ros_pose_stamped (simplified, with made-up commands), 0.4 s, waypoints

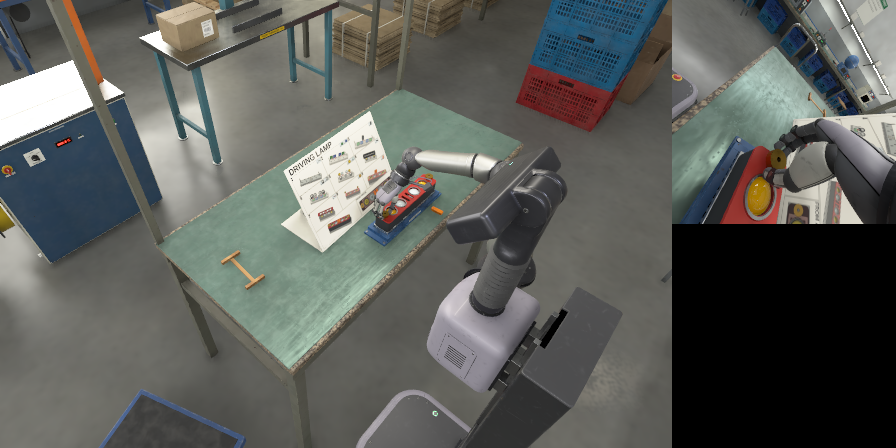R 498 -299 896, 0 -1 -100, 25 97 -1, 25, tips 12 21 105, 20 58 105, 5 58 106, -9 34 56. Base. Camera -41 548 1915, 45 -51 -74, -74 -67 1
pose: {position: {x: 0.4975, y: -0.2987, z: 0.8962}, orientation: {x: -0.127, y: -0.992, z: 0.005, w: 0.001}}
gripper: {position: 0.0245}
thumb: {thumb_x: 0.0124, thumb_y: 0.0212, thumb_z: 0.1049}
index: {index_x: 0.0201, index_y: 0.0584, index_z: 0.1053}
middle: {middle_x: 0.0048, middle_y: 0.0582, middle_z: 0.1058}
ring: {ring_x: -0.0086, ring_y: 0.0339, ring_z: 0.0556}
base: {forward: 0.0000, left: 0.0000, turn_left: 0.000}

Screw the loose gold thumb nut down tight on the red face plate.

pose: {position: {x: 0.4990, y: -0.2974, z: 0.8962}, orientation: {x: 0.093, y: -0.996, z: -0.001, w: -0.001}}
gripper: {position: 0.0073}
thumb: {thumb_x: 0.0124, thumb_y: 0.0245, thumb_z: 0.1044}
index: {index_x: 0.0201, index_y: 0.0549, index_z: 0.1054}
middle: {middle_x: 0.0058, middle_y: 0.0544, middle_z: 0.1050}
ring: {ring_x: -0.0086, ring_y: 0.0339, ring_z: 0.0557}
base: {forward: -0.0002, left: 0.0001, turn_left: 0.000}
